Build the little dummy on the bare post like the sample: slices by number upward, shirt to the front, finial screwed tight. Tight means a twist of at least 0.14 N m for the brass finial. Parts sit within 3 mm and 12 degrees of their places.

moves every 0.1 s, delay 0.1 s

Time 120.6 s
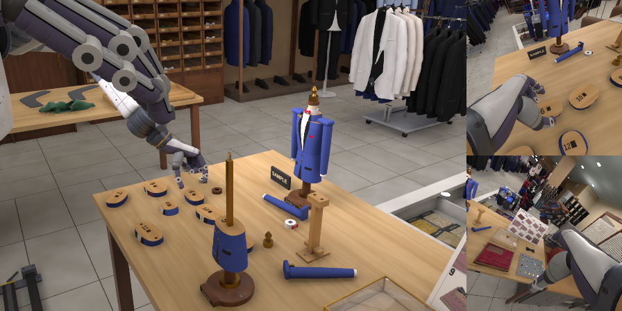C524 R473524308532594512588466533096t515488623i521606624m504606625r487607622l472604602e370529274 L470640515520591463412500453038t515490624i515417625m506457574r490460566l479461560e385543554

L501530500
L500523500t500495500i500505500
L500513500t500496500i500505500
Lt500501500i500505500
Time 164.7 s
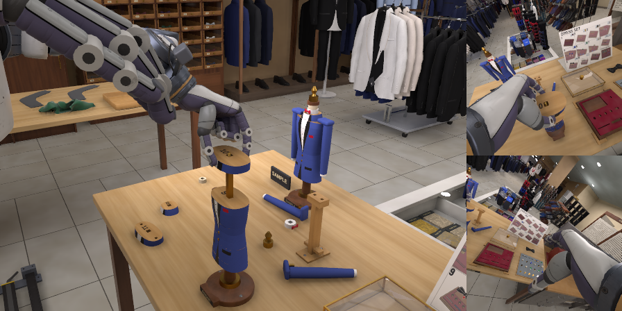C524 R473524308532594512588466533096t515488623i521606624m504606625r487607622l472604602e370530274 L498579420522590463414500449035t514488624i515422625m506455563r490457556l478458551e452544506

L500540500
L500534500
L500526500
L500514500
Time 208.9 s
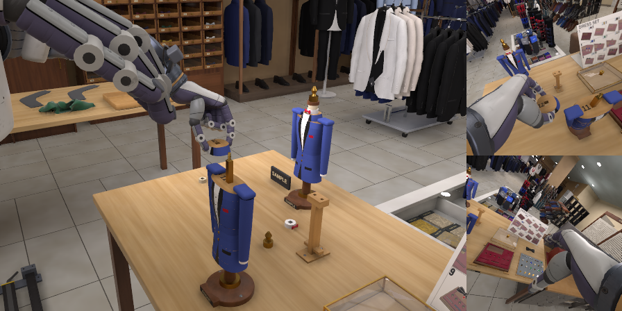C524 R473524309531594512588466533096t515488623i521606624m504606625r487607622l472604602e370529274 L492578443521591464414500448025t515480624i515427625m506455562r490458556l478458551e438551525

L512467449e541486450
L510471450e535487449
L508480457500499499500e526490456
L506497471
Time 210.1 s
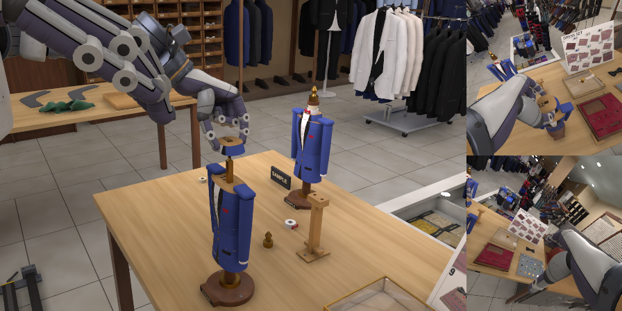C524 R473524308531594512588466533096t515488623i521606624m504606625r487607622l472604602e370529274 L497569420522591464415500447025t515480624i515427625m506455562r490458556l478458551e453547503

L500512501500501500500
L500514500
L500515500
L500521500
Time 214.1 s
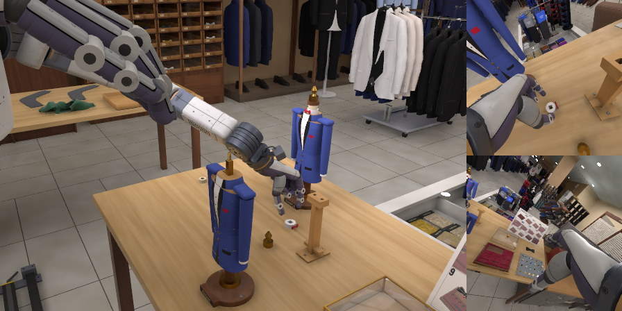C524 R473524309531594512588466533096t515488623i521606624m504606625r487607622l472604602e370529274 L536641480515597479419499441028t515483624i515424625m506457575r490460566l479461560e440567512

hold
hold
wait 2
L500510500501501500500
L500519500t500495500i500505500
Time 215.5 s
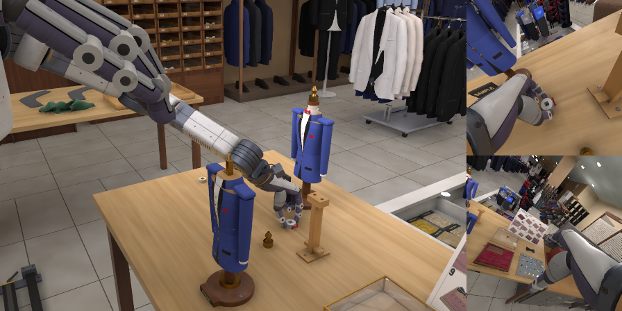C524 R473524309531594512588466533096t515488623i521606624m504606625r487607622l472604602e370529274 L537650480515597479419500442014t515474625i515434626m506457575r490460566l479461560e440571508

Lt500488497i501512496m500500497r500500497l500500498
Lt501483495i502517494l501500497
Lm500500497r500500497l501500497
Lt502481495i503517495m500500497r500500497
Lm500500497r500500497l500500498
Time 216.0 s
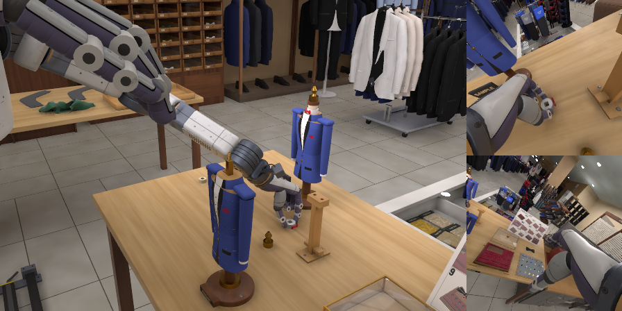C524 R473524309531594512588466533096t515488623i521606624m504606625r487607622l472604602e370529274 L537650480515597479419500441013t515473624i515435625m506456571r490460562l479461556e440571508

Lm500500497r500500497l500500498
hold
L499493499500501500500t501482495m500500497r500499497l500499498
L498479497500503500500e500488514
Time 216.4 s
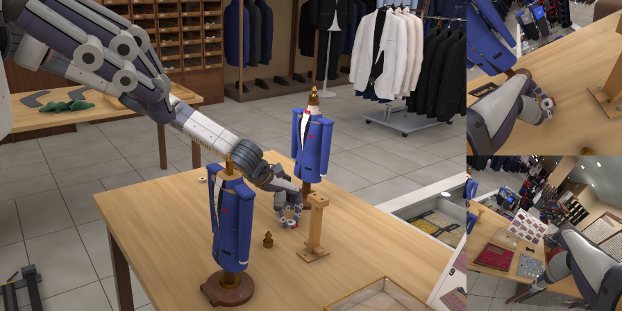C524 R473524309531594512588466533096t515488623i521606624m504606625r487607622l472604602e370529274 L536649480515597479419500442012t515473625i516435625m506456567r491460559l479461554e439571508

L495466491500508500500m500500497l500499498
L490458483500515500500m500500497r499499498
L485457476500520500500
L483456472500523500500
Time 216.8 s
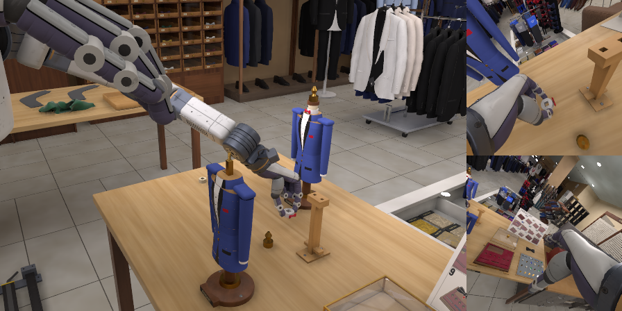C524 R473524309531594512588466533096t515488623i521606624m504606625r487607622l472604602e370529274 L533635474512597477410500456012t515473624i516435625m506456564r490459557l479460552e438564517

L482457470500524500500t502482495m500499499r500498499l500499499e497476520
L482457470500525501500e499474517
L482456470499525501500e500475514
L482456470499525501500e501476511
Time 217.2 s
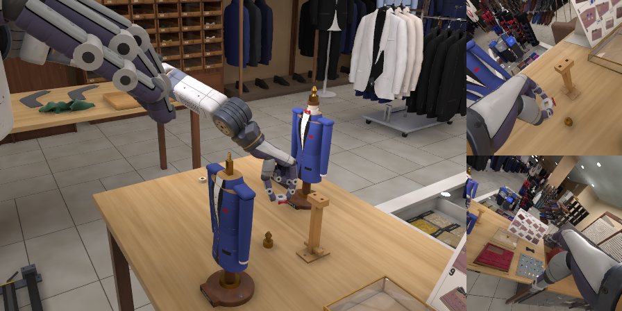C524 R473524309532594512588466533096t515488623i521606624m504606625r487607622l472604602e370529274 L526619463503597475401500486013t515473624i516435625m506455563r490457556l478459551e437555524

L482456470499525500500e502476509
L482456469500525500500
L482457470500525500500
L482457470500525501500
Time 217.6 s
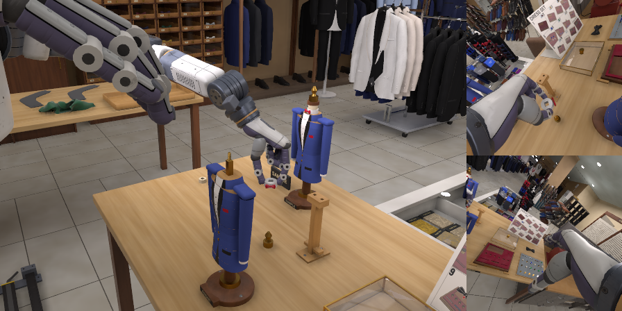C524 R473524309531594512588466533096t515488623i521606624m504606625r487607622l472604602e370529274 L519602452496597475402500518013t515473624i516435625m506455563r490457556l478459551e438546527

L482456469499525501500
L482455469499525501500
L482456469499524500500
L482456470500524500500
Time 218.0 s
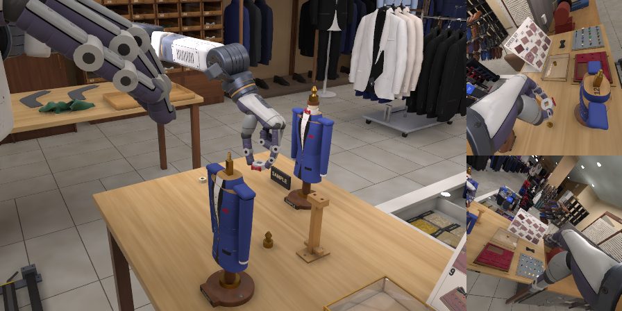C524 R473524309531594512588466533096t515488623i521606624m504606625r487607622l472604602e370529274 L511585440487597478413500549013t515473624i516435625m506455563r490457556l478459551e441540525

L482458469500524500500e514485485
L482459468500525501500e516485481
L480464466500524501500e517486478
L479472465500523500500e517491476
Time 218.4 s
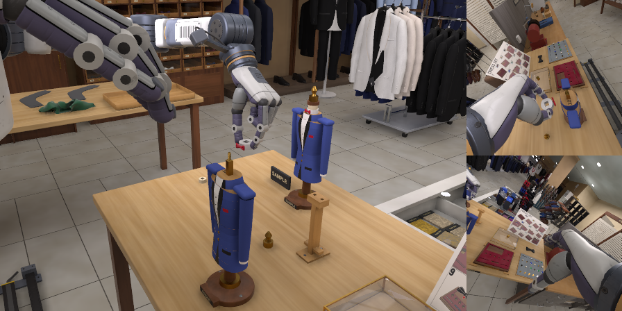C524 R473524309532594512588466533096t515488623i521606624m504606625r487607622l472604602e370529274 L505571430481597482430500571013t515473624i516435625m506455563r490457556l478459551e445536521

L481487469500519500500e513496480
L487504479500513500500
L494512490
L498510497499502501500
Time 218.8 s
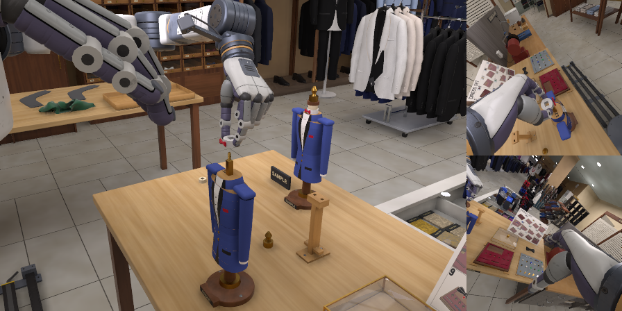C524 R473524308531594512588466533096t515488623i521606624m504606625r487607622l472604602e370529274 L498569419478597487448499585013t515473624i516435625m506455563r490457556l478459551e450535513

hold
hold
hold
L499500500500498500500
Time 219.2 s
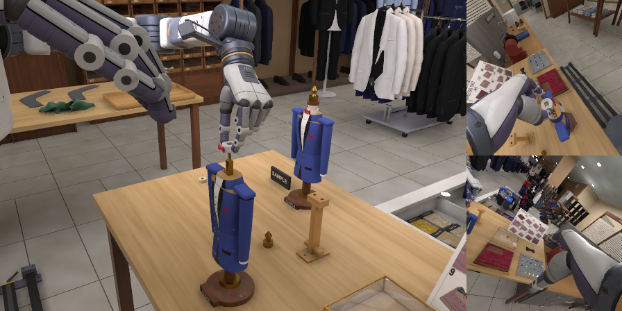C524 R473524309531594512588466533096t515488623i521606624m504606625r487607622l472604602e370529274 L498570419477596487448500586013t515473624i516435625m506455563r490457556l478459551e450535513

L499502500500496500500
L499508501
L500513501
L500517500
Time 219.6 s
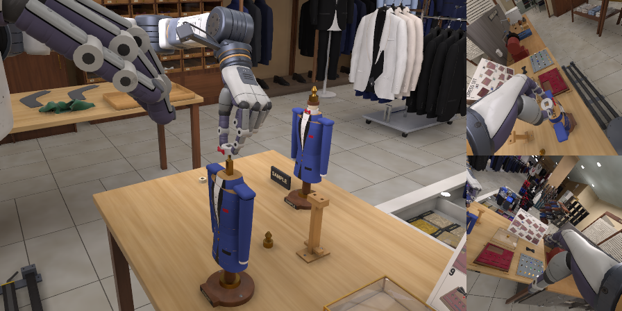C524 R473524309532594512588466533096t515488623i521606624m504606625r487607622l472604602e370529274 L498572419478596486445500584013t515473624i516435625m506455563r490457556l478459551e450537513

L500519499t503482495
L500522499
L500522500
L500516500
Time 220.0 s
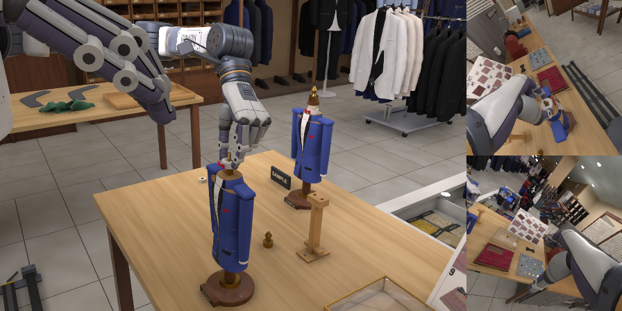C524 R473524308531594512588466533096t515488623i521606624m504606625r487607622l472604602e370529274 L498580419478596486445500584013t516473625i516435625m506455563r490457556l478459551e449541513

L500509500t502486496i502513496
Lt500495499i500505499
L500502500t500501500i500499500
Lt500503500i500497500
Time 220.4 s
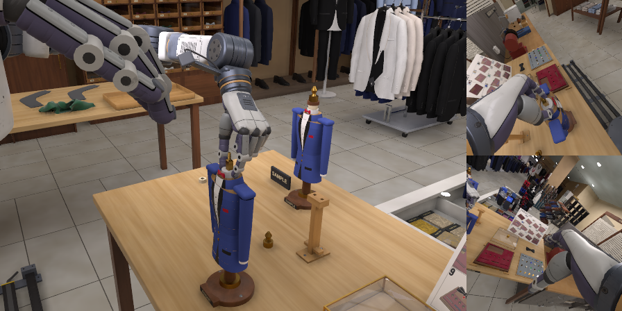C524 R473524309531594512588466533096t515488623i521606624m504606625r487607622l472604602e370529274 L498582419478596486445500584015t516474625i515434626m506455563r490457556l478459551e449542513

Lt500505500i500495500
Lt500509500i500491500m500501505r500502504l500500503
Lt500506500i500493500m500502507l500501503
Lm500502507r500502507l501502506
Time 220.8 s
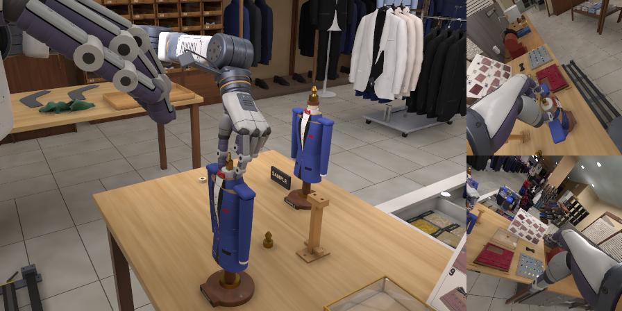C524 R473524309531594512588466533096t515488623i521606624m504606625r487607622l472604602e370529274 L498582419478596486445500584026t516482625i515425626m506457567r490459559l478459553e449542513

Lm500500506r500500504l500501503
L500496500m500499504r500500504
L500482500m500499503l500500502
L500470503500498499500t500498500i500502500r500501503l501501503e500483505
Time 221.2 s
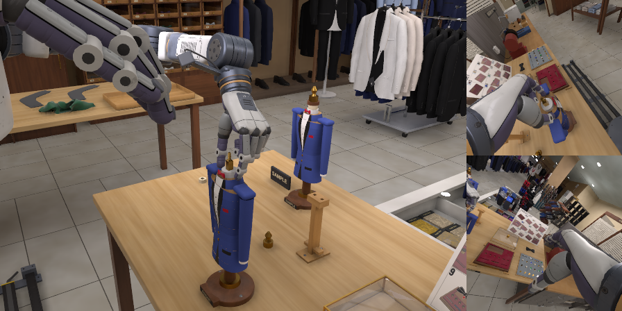C524 R473524309531594512588466533096t515488623i521606624m504606625r487607622l472604602e370529274 L498580419478596486445500584027t516482625i515424626m506457573r490459564l478460557e449541513

L499472517501493499500t500492499i500507499m500499500r500501501e493483516
L497487533501487500500t500498500i500502500m500500501r500500501e483488529
L496505546500481500500t500493499i501507499m500500499r500500499e472496540
L496517551500479499500t499502500i499498500m500500501r500500501
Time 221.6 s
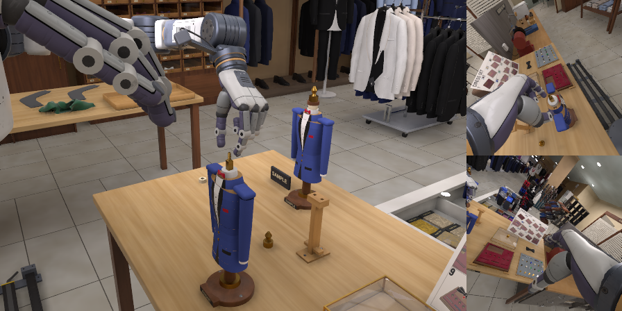C524 R473524308532594512588466533096t515488623i521606624m504606625r487607622l472604602e370530274 L497574429481597483434500575020t516477624i516429625m506457574r490460565l479461559e444536523

L496524553501478499500i499498500
L497525553501478500500
L497525552501478500500
L496525551501478500500
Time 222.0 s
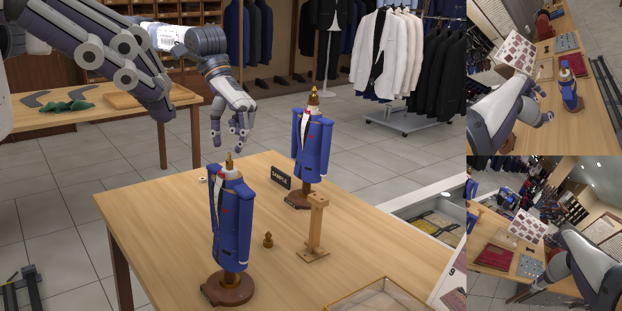C524 R473524309532594512588466533096t515488623i521606624m504606625r487607622l472604602e370530274 L496583450487597480415500552023t515479624i515427625m506456574r490460566l479461559e430538537

L494526551501478499500
L494526551501478500500
L493526551501478500500
L492526551502478500500e467499517
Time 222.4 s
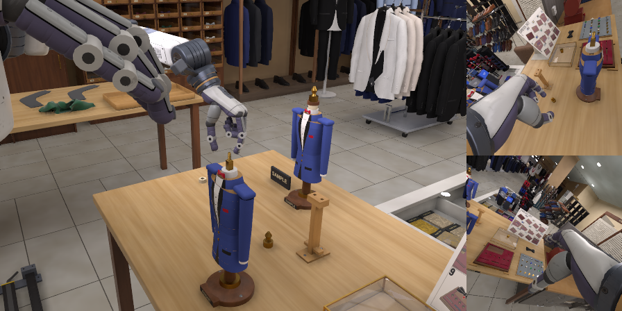C524 R473524309532594512588466533096t515488623i521606624m504606625r487607622l472604602e370530274 L494593469494597478403500525023t515479624i515427625m506456574r490460566l479461559e416540546

L490527550502478500500e468498515
L490527549501478500500e470497513
L489529549501478500500
L488528549501478500500
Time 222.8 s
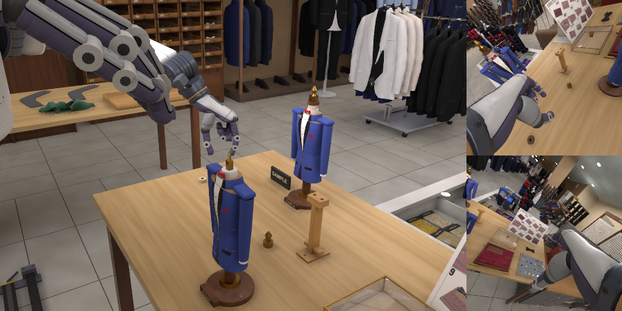C524 R473524308531594512588466533096t515488623i521606624m504606625r487607622l472604602e370529274 L491604488501598478400500496023t515479624i515427625m506456574r490460566l479461559e404539551

L486529548502478500500
L485529548502478500500
L485529546502478500500
L484529546501478500500
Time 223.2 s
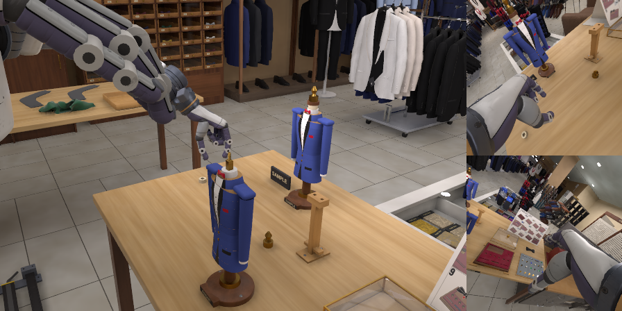C524 R473524309532594512588466533096t515488623i521606624m504606625r487607622l472604602e370529274 L485615506507598481405500467023t515479624i515427625m506456574r490460566l479461559e395539553

L484530546501478501500
L483530546501478501500
L484530546501478501500
L483530546501478500500
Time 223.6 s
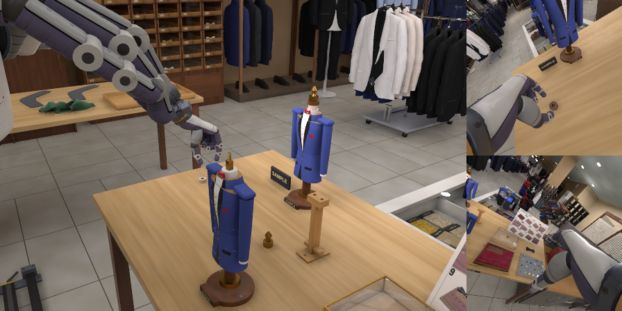C524 R473524309532594512588466533096t515488623i521606624m504606625r487607622l472604602e370529274 L479626524511598485419500441023t515479624i515427625m506456574r490460566l479461559e391539554

L484530545501479500500
L486530541501481501500
L491529532501487501500
L496525521
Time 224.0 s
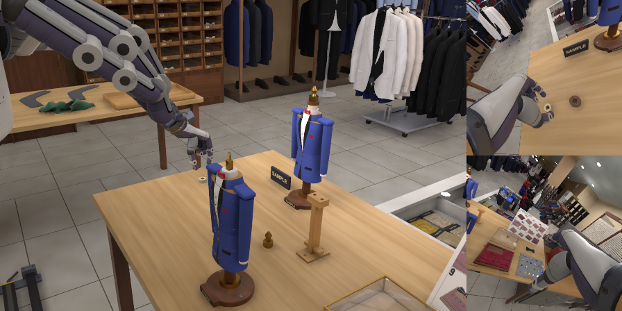C524 R473524309532594512588466533096t515488623i521606624m504606625r487607622l472604602e370529274 L474637540513598488436500424023t515479624i515427625m506456574r490460566l479461559e390541554

L499516510
hold
hold
L500499499500499500500
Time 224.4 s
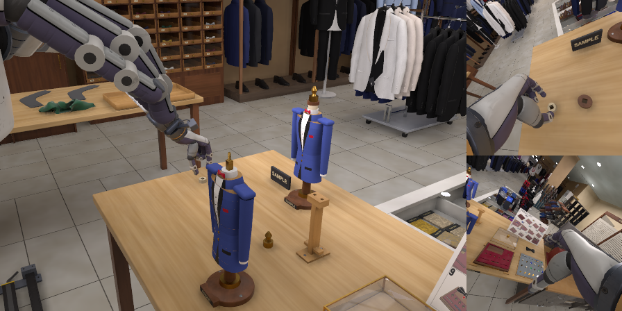C524 R473524309531594512588466533096t515488623i521606624m504606625r487607622l472604602e370529274 L474641543513599489436500423023t515479624i515427625m506456574r490460566l479461559e391543554

hold
hold
L500502500
L500510500500502500500e507503498
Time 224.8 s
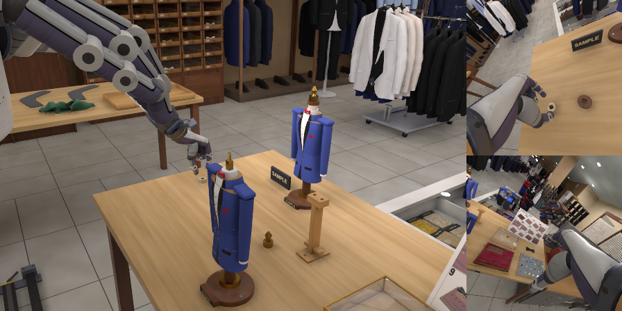C524 R473524309531594512588466533096t515488623i521606624m504606625r487607622l472604602e370529274 L474641543513598489437500422023t515479624i515427625m506456574r490460566l479461559e391543554

L500519500500503500500t500495500i500504500
L501522500
L500519500i500505500
L500511500t500496500i500505500
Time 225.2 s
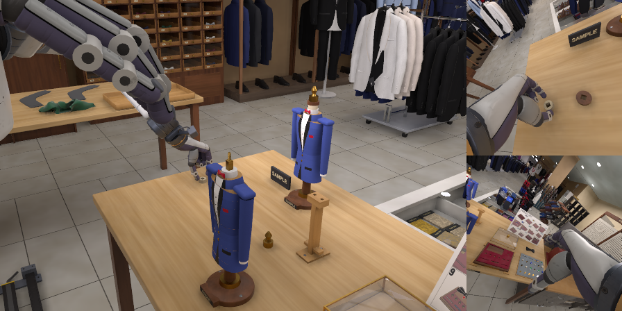C524 R473524309531594512588466533096t515488623i521606624m504606625r487607622l472604602e370529274 L474648543513598489435500424016t515475624i515431625m506456574r490460566l479461559e394546552

Li500505500
Lt500497500i500505500
Lt500496500i500505500
Lt500501500i500501500
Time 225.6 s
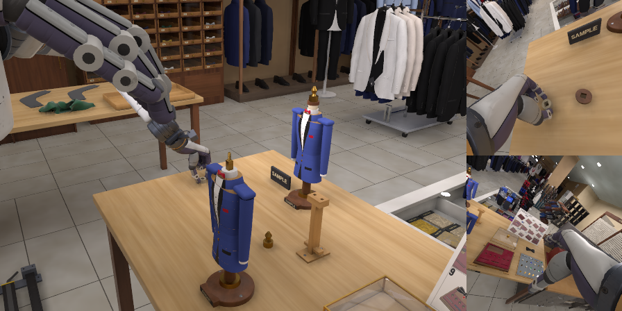C524 R473524308531594512588466533096t515488623i521606624m504606625r487607622l472604602e370529274 L474650542513598489435500424011t515472624i515435626m506456574r490460566l479461559e394547552

Lt500494498i501506498m500500499r500500499
Lt501488497i502512496m500500497r500500497l500500498
Lt502483495i503516495l501500497
Lm500500497r500500497
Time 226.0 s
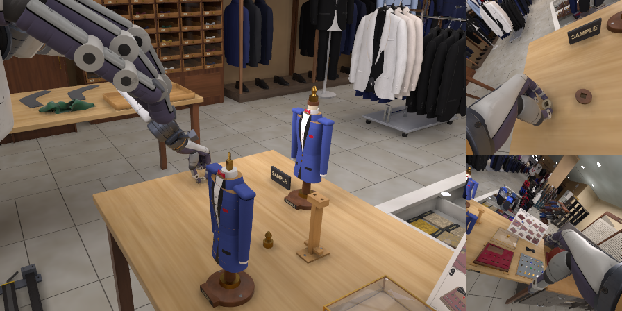C524 R473524309531594512588466533096t515488623i521606624m504606625r487607622l472604602e370529274 L474650542513598489435500424009t515471624i516437625m507456572r490460564l479461557e394547552

Lt501483495i502516495m500500497r500500497l501499497
Lm500500497r500500497
Lm500500497r500500497l500500498
Lt502484495m500500497r500500497l500500498
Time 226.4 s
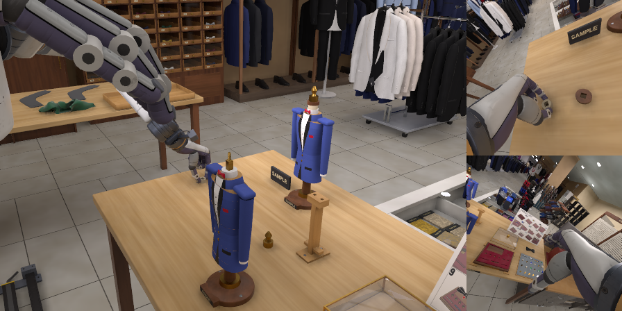C524 R473524309531594512588466533096t515488623i521606624m504606625r487607622l472604602e370529274 L474650542513598489435500424009t515471624i515437625m507456569r490460560l479460554e394547552

L501493498
L501479494m500500497r500499498l500499498
L504467483500501500500
L506462468500502500500m500500497r499499498
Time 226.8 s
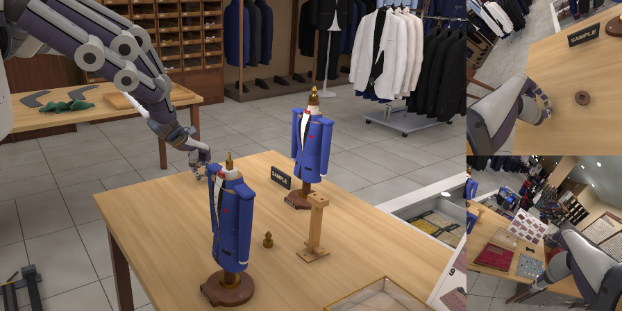C524 R473524309531594512588466533096t515488623i521606624m504606625r487607622l472604602e370529274 L474643540513598489435500424009t515471624i515437625m507456565r491459558l479460552e393544553

L509463456500503500500
L510465450500504500500m500499498r500499499l500499499
L511466448500504500500
L510466448500504500500
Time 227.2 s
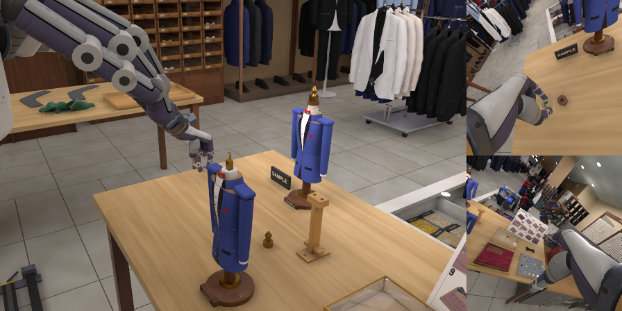C524 R473524308531594512588466533096t515488623i521606624m504606625r487607622l472604602e370529274 L477631525513598488432500427009t515471624i515437625m507455563r490459557l478459551e394543553

L510464448500503500500r499499499e522502494
L510464447500503500500
L510464448500503501500
L510466448500504501500
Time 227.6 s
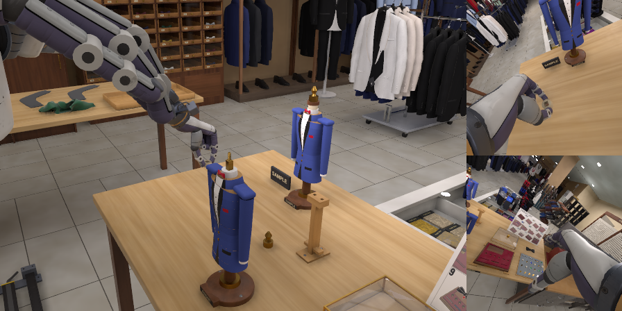C524 R473524309531594512588466533096t515488623i521606624m504606625r487607622l472604602e370529274 L482616502512599488429501430010t515471624i515437625m507455562r490458556l478459551e404545550

L511465448500504500500
L510465447500504500500
L510465449500503500500
L510465448499503500500e543501473
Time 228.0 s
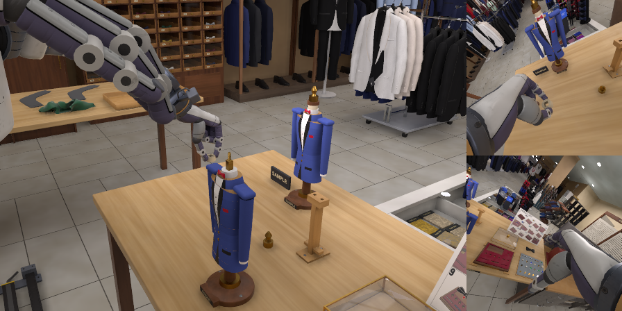C524 R473524309531594512588466533096t515488623i521606624m504606625r487607622l472604602e370529274 L485602483512599488425501433010t515471624i515437625m507455562r490458556l478459551e417548543

L510465447499503500500
L510465448500504501500
L510464448500504501500
L511464448500504500500e542492460
